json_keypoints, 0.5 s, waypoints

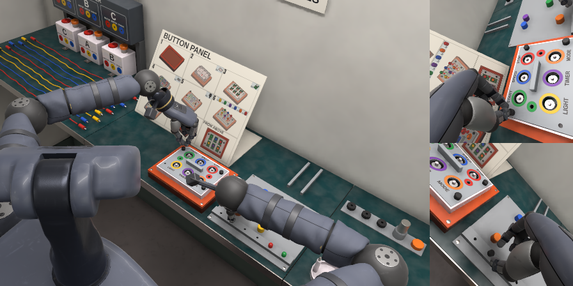R 483 -50 901, 0 0 -100, 99 12 0, 9, tips 15 30 124, 15 64 125, 6 43 74, -10 40 66, -21 39 59. L 618 200 927, 0 0 -100, -52 85 0, 0, tips 15 -42 123, 17 -53 126, 6 -43 69, -10 -41 61, -21 -40 55. Camera -136 -293 1724, 67 34 -66, 51 -86 6
{"right": {"points": [483.3, -49.7, 1021.2, 468.6, -51.3, 901.3, 497.3, -47.9, 901.2], "thumb": [14.9, 29.9, 124.1], "index": [15.5, 64.2, 125.1], "middle": [6.2, 43.4, 73.8], "ring": [-9.6, 40.4, 65.7], "little": [-21.4, 39.1, 59.5]}, "left": {"points": [618.5, 199.4, 1046.9, 613.2, 208.0, 926.9, 623.7, 191.0, 926.9], "thumb": [14.6, -41.8, 123.0], "index": [17.5, -53.2, 125.7], "middle": [5.9, -43.5, 68.5], "ring": [-9.6, -41.1, 61.0], "little": [-21.3, -40.3, 55.1]}}

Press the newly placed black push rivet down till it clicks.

{"right": {"points": [484.5, -48.7, 1016.9, 469.5, -50.6, 896.9, 498.7, -47.1, 896.8], "thumb": [14.9, 29.6, 124.9], "index": [15.3, 64.2, 125.1], "middle": [6.2, 43.3, 73.8], "ring": [-9.6, 40.4, 65.6], "little": [-20.7, 39.1, 58.7]}, "left": {"points": [617.1, 201.4, 1035.2, 611.9, 210.1, 915.2, 622.4, 193.0, 915.2], "thumb": [14.6, -45.1, 121.8], "index": [18.2, -50.3, 124.8], "middle": [5.9, -43.5, 69.0], "ring": [-9.8, -41.1, 61.3], "little": [-21.0, -40.2, 55.1]}}
